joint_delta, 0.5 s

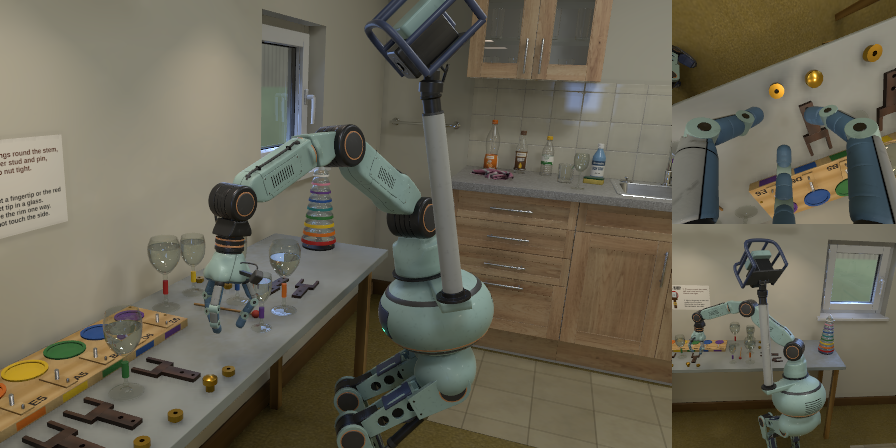R joints -48 41 63 -7 61 32, 428 485 118, 6 11 -99, 95 30 9, 50, tips 0 -33 147, 29 16 147, -28 16 146. Torso joints 154. Base. Camera 244 1582 611, -4 -97 -24, -100 3 4

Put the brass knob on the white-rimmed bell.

R482609345517526427500t500500500i500500500m500500500 B500500500
